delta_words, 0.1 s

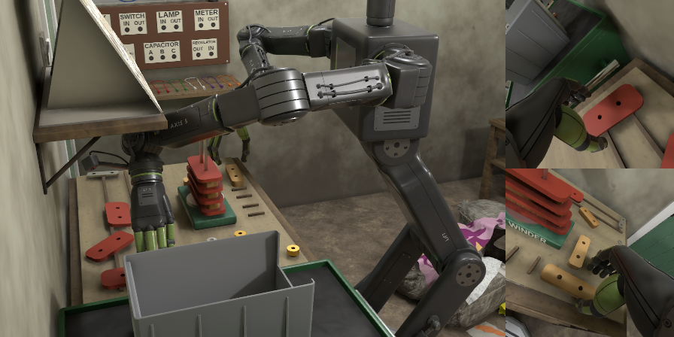R -65 572 1394, 2 99 -13, -97 -1 -23, 54, tips 15 13 124, 21 81 125, 4 82 125, -13 82 122, -27 84 109. L -207 572 908, 1 100 0, -22 0 98, 78, tips 15 0 124, 21 -93 125, 4 -93 125, -12 -94 121, -27 -94 107. Base. Camera 630, 0 40 92, 100 1 0

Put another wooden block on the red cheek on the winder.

R right 0 open 1t500500500i500500500m500500500r500500500l500500500 L left 10 up 1 near 6 ccw 4 open 1t500500500i500500500m500500500l500500500 B500500500
